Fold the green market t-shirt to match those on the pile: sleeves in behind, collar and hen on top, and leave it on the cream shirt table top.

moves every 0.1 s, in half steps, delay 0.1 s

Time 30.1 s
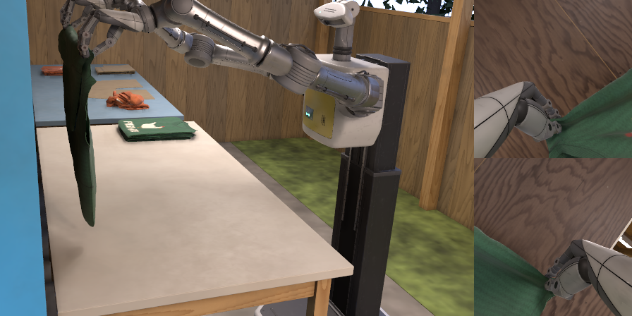C519 R360550726445581480424441473000t517540635i525552635m503551634r489550631e469572785 L412549583445581480576559528000t517461635i525446636m504448635r489449631e541555603

R513514507t505539480 L513514505t506459479
R520528509503500499500t505539480 L520530509501500498500t506459479
R524536511t505539480 L524538511t506459479
R526536509t505539480 L526536509501500498500t506459479
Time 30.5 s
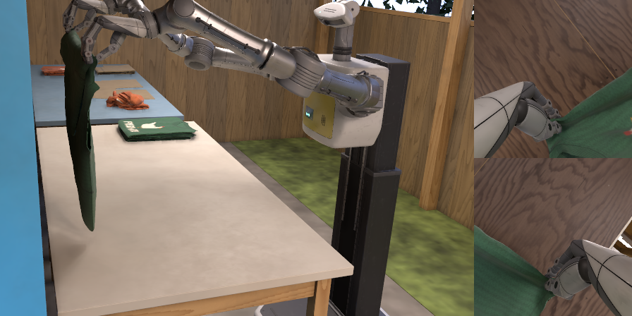C519 R363554727445581481424442472000t517540635i525552635m503551634r489550631e469576788 L415554584445581480576558528000t517461635i525446636m504448635r489449631e543557600

R530538511501500498500t505539480 L530534511501500496500t506459479
R531536513t505539480 L531534513t506459479
R535536515501500496500t505539480 L536534513501500496500t506459479
R539534516t505539480 L539536516t506459479
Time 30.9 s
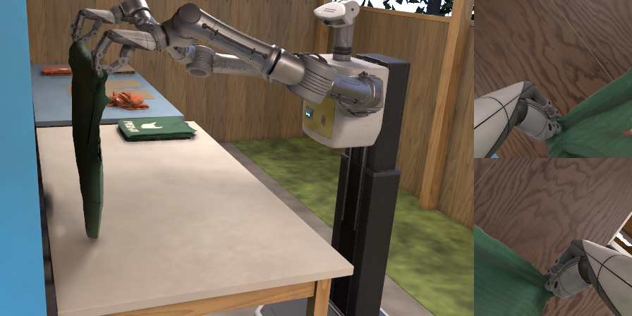C519 R368562729446582481423442472000t517540635i525552635m503551634r489550631e470584795 L420562586446582480577557528000t517461635i525446636m504448635r489449631e550559594

R543534515501498496500t505539480 L543534515t506459479
R546536519t505539480 L549534517501500496500t506459479
R552538521501500496500t505539480 L553536519t506459479e531520477
R556540522t505539480 L556538522501500496500t506459479
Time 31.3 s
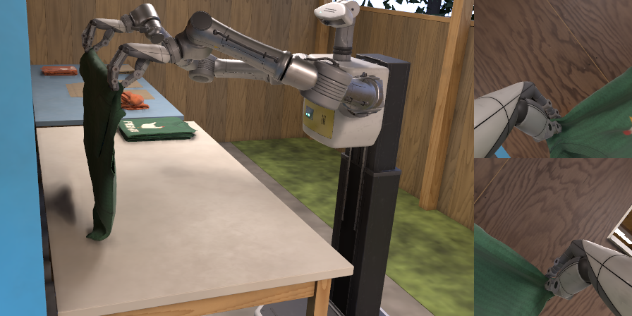C519 R376569732447583481422444471000t517540635i525552635m503551634r489550631e472591804 L428569589448583480578556529000t517461635i525446636m504448635r489449631e558562588

R558542523501500496500t505539480e518528546 L560542521502502494500t506459479
R560544523502500494500t505539480 L562544522t506459479
R562548524t505539480 L562548522502500494500t506459479
R562552524501500496500t505539480 L562550522t506459479
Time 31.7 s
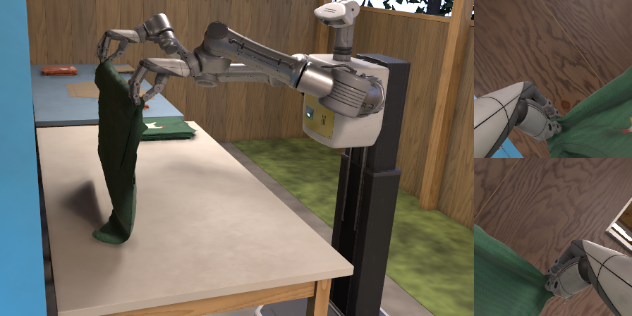C519 R389579737449584482421446471000t517540635i525552635m503551634r489550631e476598815 L442580594449584481579554529000t517461635i525446636m504448635r489449631e568565583

R562558524500500494500t505539480 L562554524502500494500t506459479
R563560525502500494500t505539480 L564558523502500494500t506459479
R567562526502498494500t505539480 L566562523t506459479
R569564527502498494500t505539480 L570564525502500494500t506459479
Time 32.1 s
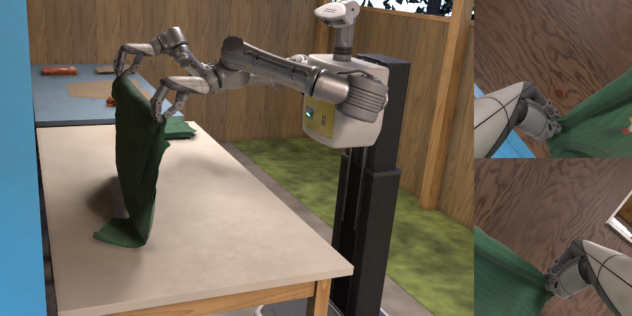C519 R403592742451586483420448471000t517540635i525552635m503551634r489550631e482606825 L455592599452586482581551529000t517461635i525446636m504448635r489449631e578567579

R569566527502500494500t505539480 L571566527502500494500t506459479
R569568527502500494500t505539480 L569566527502500494500t506459479
R569568527502500494500t505539480e543530545 L570568525502500494500t506459479
R571570527502500494500t505539480e546526544 L570568525502500494500t506459479
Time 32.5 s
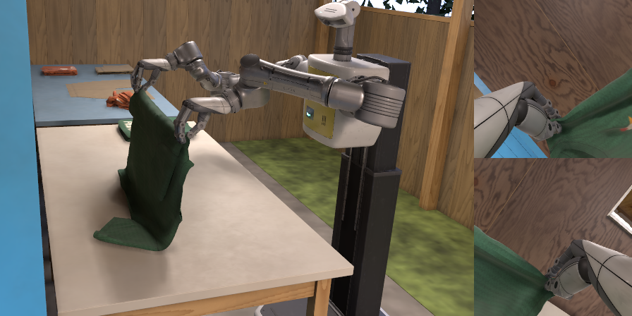C519 R417607747454587483418451470000t517540635i525552635m503551634r489550631e491614836 L469607604454587483582549530000t517461635i525446636m504448635r489449631e588570576

R571570527502500494500t505539480 L572568525502500494500t506459479
R571570527502500494500t505539480 L572568525502500494500t506459479
R571570527502500494500t505539480 L570568525502500494500t506459479
R570570525502500494500t505539480 L568566524502500494500t506459479
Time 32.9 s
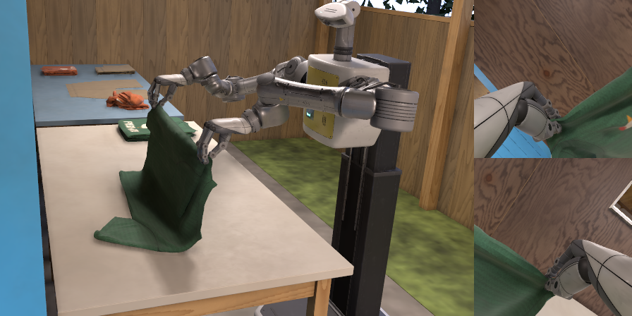C519 R432622753457589484417454469000t517540635i525552635m503551634r489550631e502621845 L484622610457589484583546531000t517461635i525446636m504448635r489449631e597572575

R568570524t505539480 L568566524502500494500t506459479
R565568525501500496500t505539480 L568566524t506459479
R565566525502500494500t505539480 L565564525501500496500t506459479
R562562524504500495500t505539480e556520526 L562560524502500494500t506459479
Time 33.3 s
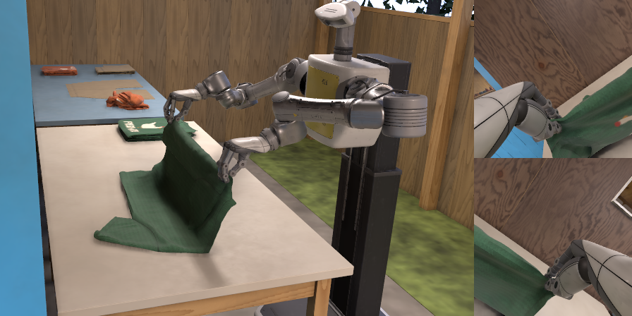C519 R444635757459590485416456469000t517540635i525552635m503551634r489550631e515629852 L497635614459590485585543531000t517461635i525446636m504448635r489449631e603575574

R553552519t505539480e546502527 L553552519t506459479
R544542513501500496500t505539480e513434541 L545544516499500496500t506459479
R538538511t505539480e470344549 L539538516t506459479
R530530511t505539480e452322534 L529530514501502498500t506459479e525556496
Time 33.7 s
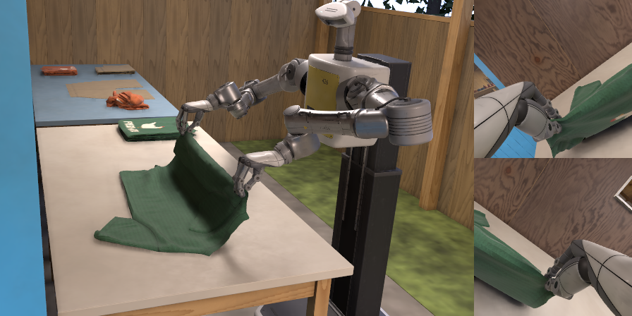C519 R457647761461591486415459469000t517540635i525552635m503551634r489550631e525626859 L510647619462591486586541531000t517461635i525446636m504448635r489449631e607579574

R523522512501500496500t505539480e458356511 L520522509501502498500t506459479e544590501
R519516511t505539480e467394497 L521518505501500498500t506459479e555606507
R519516511t505539480e475420493 L521516505t506459479e554608515
R519516513t505539480e480442491 L521518507t506459479e556610522
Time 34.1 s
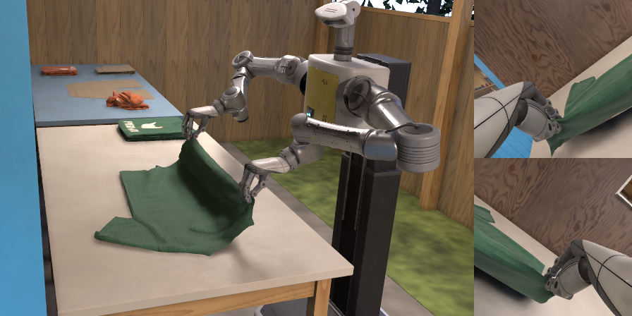C519 R462653763462591487414460468000t517540635i525552635m503551634r489550631e516597863 L514652621463592487587539531000t517461635i525446636m504448635r489449631e615595574

R523522512501500496500t505539480e486460493 L524522511500500500500t506459479e569648545
R531530513t505539480e487476493 L531530513501500498500t506459479e590704589
R538534513501500496500t505539480e495494496 L538536511t506459479e596734642
R539536516t505539480e502508501 L541536510500498500500t506459479e582728688
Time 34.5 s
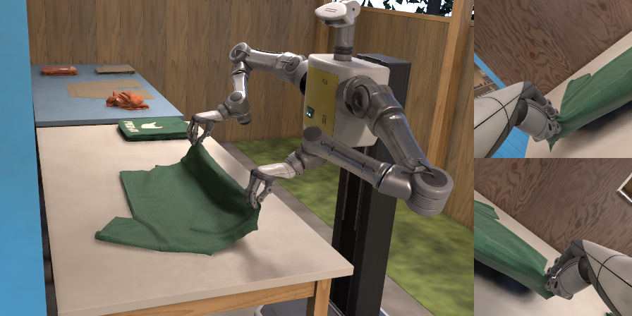C519 R468658766463592487414461468000t517540635i525552635m503551634r489550631e513588862 L520658623465593488587538531000t517461635i525446636m504448635r489449631e630627585

R539538516501500496500t505539480 L540536512500498500500t506459479e558692709
R537538515t505539480 L538538513501498498500t506459479e538638700
R537538515501500496500t505539480 L538538513499500497500t506459479e531584664
R535536515t505539480 L536536513499500497500t506459479e537538613
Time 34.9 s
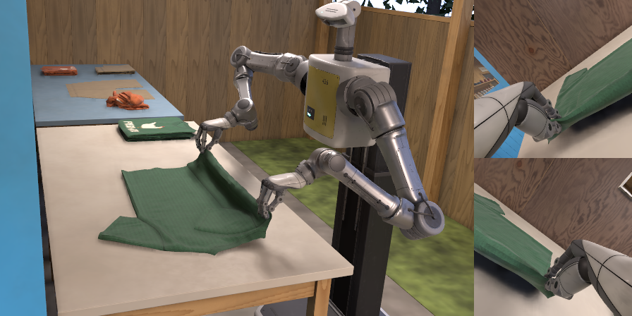C519 R476667769465593488413463468000t517540635i525552635m503551634r489550631e514591862 L528666626466593488587536532000t517461635i525446636m504448635r489449631e644666625

R534534512501500498500t505539480 L536534513t506459479e545506565
R535532510501500498500t505539480 L534532512t506459479e553482523
R535530510501500498500t505539480 L534532512501500498500t506459479e554470496
R532528511501500498500t505539480 L533530509t506459479e552462485
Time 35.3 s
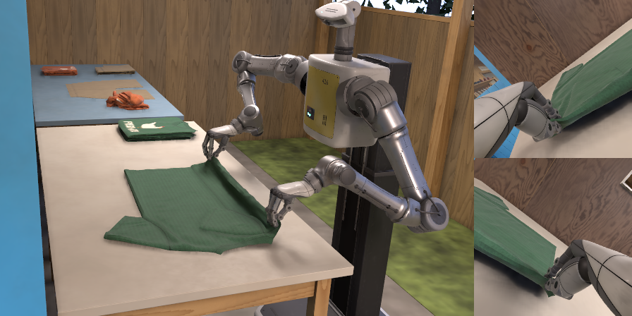C519 R483674772466593488412464468000t517540635i525552635m503551634r489550631e516596863 L536674629467594488588535532000t517461635i525446636m504448635r489449631e654669641

R530528511t505539480 L531528509501500498500t506459479e549462481
R521520507501500498500t505539480 L521518507t506459479e531474485
Rt505539480 L509506503t506459479e511490493
Rt505539480 Lt506459479
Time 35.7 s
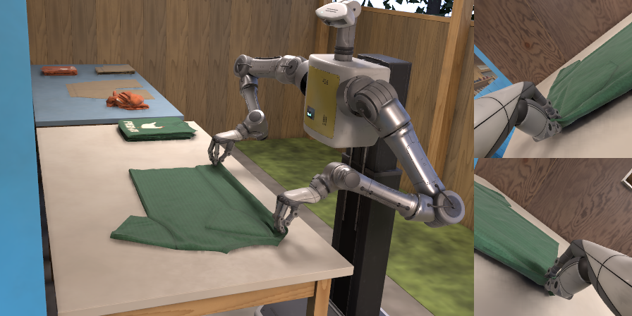C519 R488680774467594488412465468000t517540635i525552635m503551634r489550631e518600864 L541679630468594488588534532000t517461635i525446636m504448635r489449631e663662639

Rt505539480 Lt506459479
Rt505539480 Lt506459479
Rt505539480 Lt506459479
Rt505539480 L501500498t506459479
R501498498t505539480 Lt506459479
Rt505539480 L501500498t506459479
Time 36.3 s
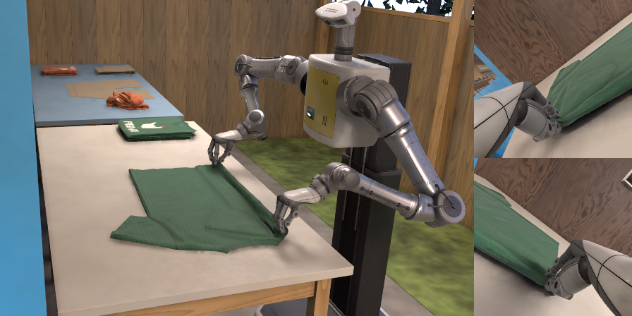C519 R488679773467594488412465468000t517540635i525552635m503551634r489550631e517600864 L540679630468594488588534532000t517461635i525446636m504448635r489449631e663662638

Rt505539480 Lt506459479
Rt505539480 Lt506459479
Rt505539480 Lt506459479
Rt505539480 Lt506459479
Rt505537481i493479489m503491495r500503500 L503500499t505461481i493522489m502511494r500498500
Rt502522490i497494497m503501498r500508501 Lt502476490i497509495m502500498r500492501
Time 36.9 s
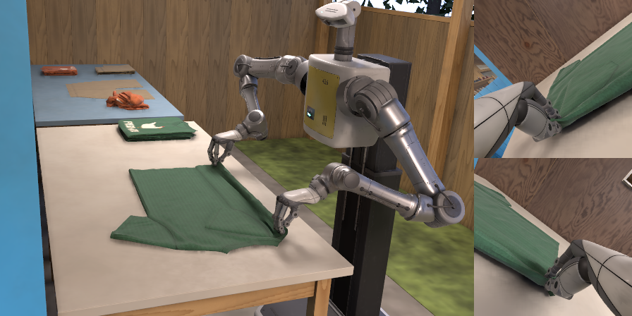C519 R488679773467594488412465468000t517540635i526553635m503551634r489550631e517600864 L540679630468594488588534532000t517461635i526446636m504448635r489450631e663662638

Rt499497498i500513500m502518501r500518502 Lt499501498i500489500m503485501r500481502
Rt497483500i500522500m500522501r500525500 Lt497516499i501478500m503478500r500474501
Rt497479501i500520500m500518500r500519500 Lt497520500i500478499m502478500r500485500
Rt497485501i499515500m500512500r500510499 Lt498515501i499485500r500491499
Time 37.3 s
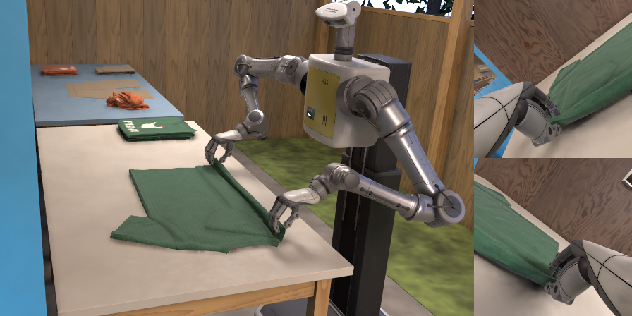C519 R488679773467594488412465468023t515531634i526570636m507571635r489573632e517600864 L540679630468594488588534532023t515469634i526430636m506430635r489428632e663662638

Rt499496500i499506500m500505500 Lt499504500i499495500m501495500r500495499
Ri500501500 Li499500500
Lm500501500
Lt500499500
hold
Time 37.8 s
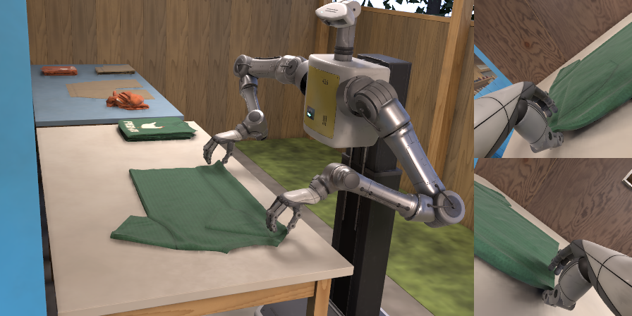C519 R488679773467594488412465468039t514523634i525578636m507578635r489578631e517600864 L540679630468594488588534532039t514477634i525422635m507422635r489421631e663662638

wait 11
R502488501501500498500 L501488496e489518526
R501480503 L501480496503500499500e479532548
R499478502501500498500 L501484498e480526538
R500482500 L501490498e489510513
